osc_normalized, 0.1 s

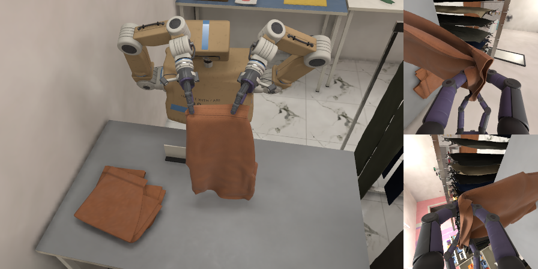R 452 -12 481, 86 24 -46, -47 0 -88, 1, tips 0 -25 146, 0 -7 143. L 452 120 488, 82 -38 -44, 47 0 88, 1, tips 0 26 146, 0 8 142. Base. Camera 1167 117 1177, -66 -10 -74, -10 99 -4

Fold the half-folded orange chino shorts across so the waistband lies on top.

[-0.054, 0.032, -0.031, 0.004, 0.036, -0.018, 1.00, 0.000, 0.000, 0.000, 0.000, 0.000, 0.000, -0.045, 0.033, -0.032, 0.003, 0.035, -0.018, 1.00, 0.000, 0.000, 0.000, 0.000, 0.000, 0.000, 0.000, 0.000, 0.000]
